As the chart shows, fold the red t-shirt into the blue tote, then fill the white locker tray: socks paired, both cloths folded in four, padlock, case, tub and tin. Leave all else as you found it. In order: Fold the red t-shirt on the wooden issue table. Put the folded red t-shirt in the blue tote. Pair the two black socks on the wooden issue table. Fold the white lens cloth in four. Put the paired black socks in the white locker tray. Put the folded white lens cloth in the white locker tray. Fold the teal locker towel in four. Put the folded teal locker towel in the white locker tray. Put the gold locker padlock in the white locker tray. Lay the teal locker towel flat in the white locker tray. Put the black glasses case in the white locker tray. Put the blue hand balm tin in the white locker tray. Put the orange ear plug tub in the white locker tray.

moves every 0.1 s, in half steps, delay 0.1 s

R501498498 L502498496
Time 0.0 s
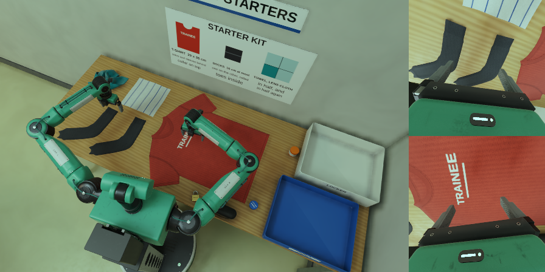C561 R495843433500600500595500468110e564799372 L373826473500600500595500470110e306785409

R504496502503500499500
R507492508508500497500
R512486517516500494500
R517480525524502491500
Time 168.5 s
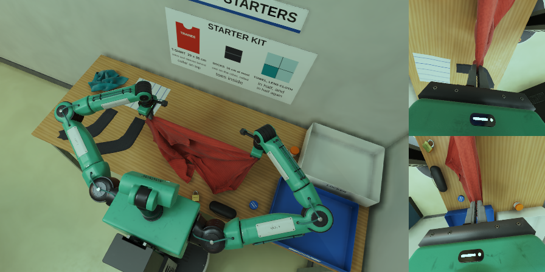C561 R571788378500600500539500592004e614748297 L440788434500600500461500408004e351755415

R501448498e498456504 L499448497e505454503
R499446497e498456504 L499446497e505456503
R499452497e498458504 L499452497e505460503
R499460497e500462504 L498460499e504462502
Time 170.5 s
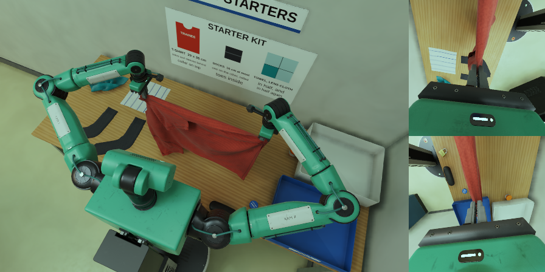C561 R571743378500600500539500592004e614703297 L440742434500600500461500408004e352711415

R499454497e500454504 L499452497e504454502
R499458497e500456504 L497458496e502458501
R499466497e500460504 L497468496e501462503
R499478497e500472504 L498478499e502474501
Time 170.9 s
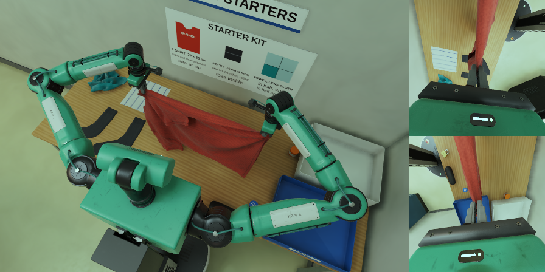C561 R571734378500600500539500592004e614694297 L440733433500600500461500408004e351701415

R499488497 L498488499
hold
hold
hold
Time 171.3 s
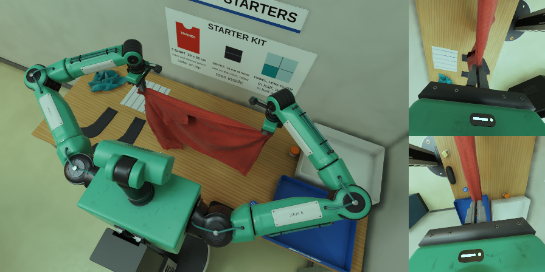C561 R571731378500600500539500592004e614691297 L440731434500600500461500408004e351698415

hold
hold
hold
hold
hold
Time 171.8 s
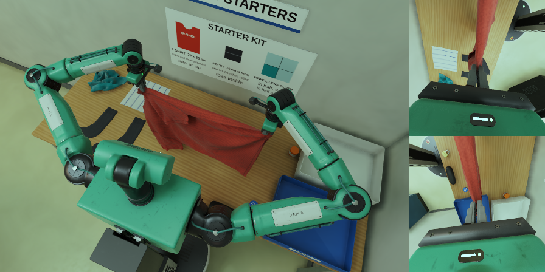C561 R571731378500600500539500592004e614691297 L440731434500600500461500408004e351698415

hold
hold
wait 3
L497498496
R494498489 L492498488
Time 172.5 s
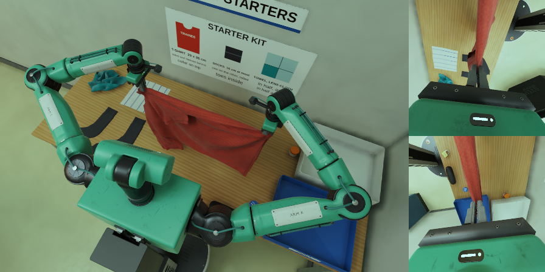C561 R571731378500600500539500592004e614691297 L440731434500600500461500408004e351698415

R489498477497500501500 L486498478497500501500
R480500462 L477500465495500502500
R472500452495500502500 L469500453495502502500
R468502445493500501500 L465502446495502502500
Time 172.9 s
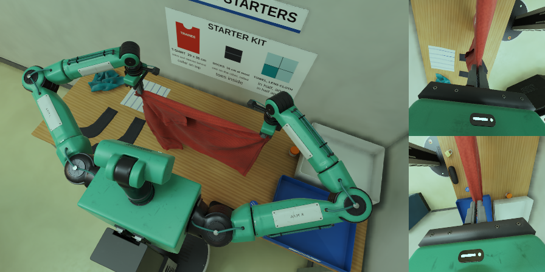C561 R569731373499600499539501592004e614691295 L437731429499600498461498408004e349698413

R469502444493500501500 L464500446494500504500
R471502444495500502500e501498478 L463502447494500504500
R472502447494500504500 L465502448492500503500
R470502446494500504500 L465502448492500503500
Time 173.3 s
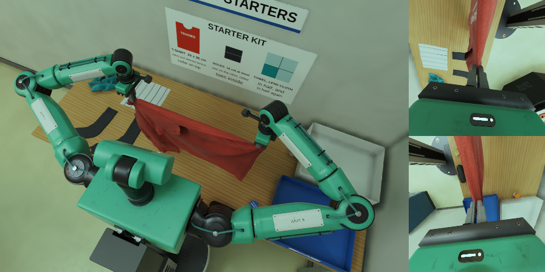C561 R562732362498600494539506592004e615692290 L430732418497600494461494408004e342700409

R470502446492500503500 L465502446494502504500
R471502444493500501500 L465502446494502504500e473500477
R471502444493500501500 L465502446494500504500
R469502444495500502500 L465502446492500503500
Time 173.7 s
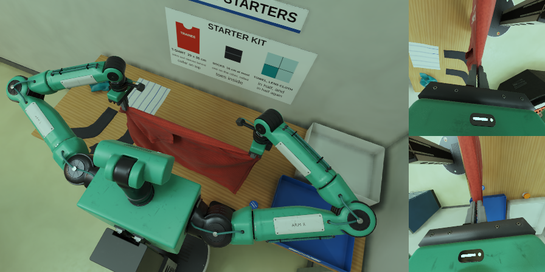C561 R556733351496599490539511592004e615693286 L423733408495599490461489409004e336701404

R469502444494500504500 L465500446493500501500
R471502444494500504500 L465502448493500501500
R470502446492500503500e500498485 L465502448494500504500
R470502446493500501500e498492486 L465502448494500504500
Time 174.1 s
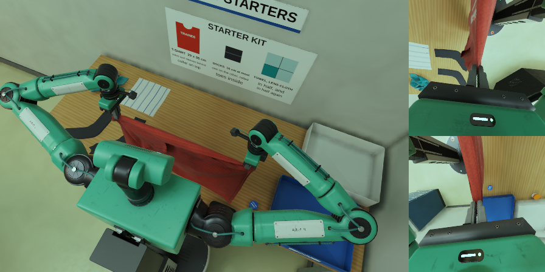C561 R550734340494599486539516591004e616694282 L416734397494599485461484409004e330703398

R473502450493500501500 L468502450494500504500
R477502459495500502500 L475502460495502502500
R485500471 L482500472495502502500
R494500484497500501500 L490498484497500501500
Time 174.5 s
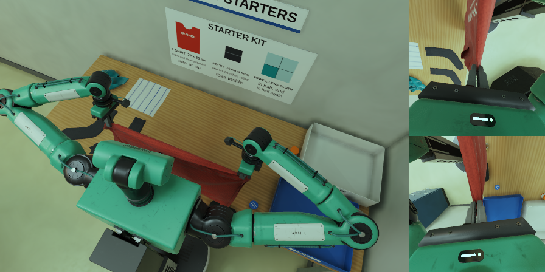C561 R544734331493598482538520590004e616694279 L410734388492598482461480410004e325705393

L496498494
hold
R499498497
hold
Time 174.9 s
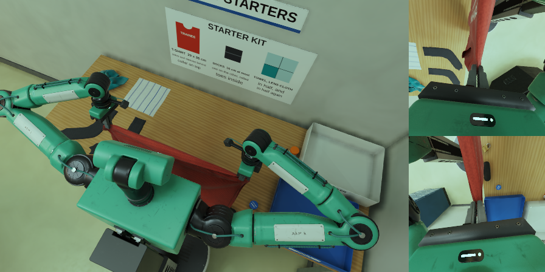C561 R544734330492598481538521590004e616694279 L409734387492598481461479410004e324706392

hold
hold
hold
hold
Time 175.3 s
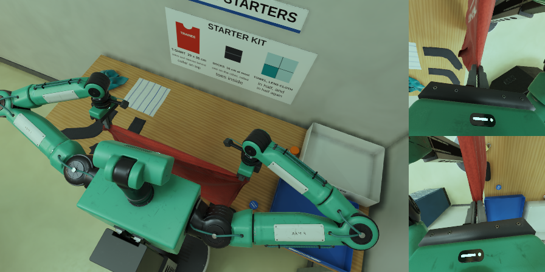C561 R544734330492598481538521590004e616694279 L409734387492598481461480410004e324706392

hold
hold
hold
hold
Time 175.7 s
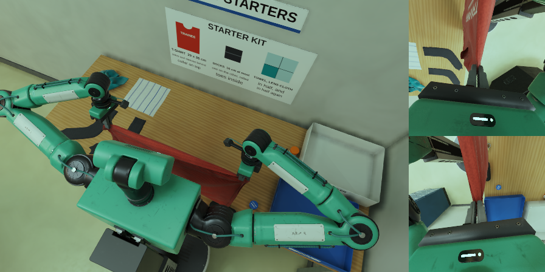C561 R544734330492598481538521590004e616694279 L409734387492598481461480410004e324706392

hold
hold
hold
hold
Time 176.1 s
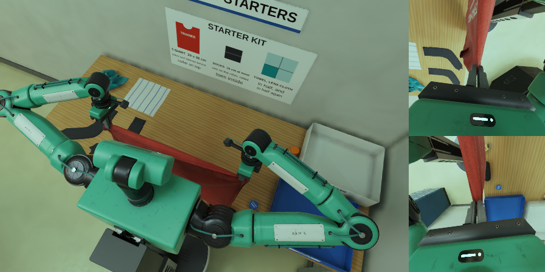C561 R544734330492598481538521590004e616694279 L409734387492598481461480410004e324706392

hold
hold
hold
hold
